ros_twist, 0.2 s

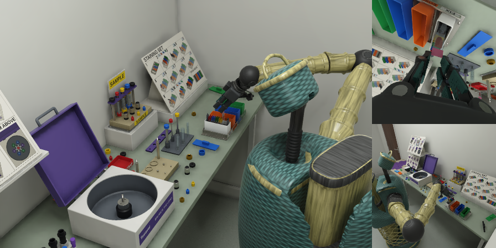R 634 -270 966, 60 11 -79, -39 90 -17, 25. Base. Camera -598 977 1922, 66 -55 -52, -65 -76 -2

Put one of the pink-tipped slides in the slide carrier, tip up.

twist: {linear: {x: -0.001, y: 0.001, z: -0.036}, angular: {x: 0.00, y: 0.00, z: 0.00}}
gripper: {position: 0.022}
cmd_vel: {linear: {x: 0.000, y: 0.000}, angular: {z: 0.00}}
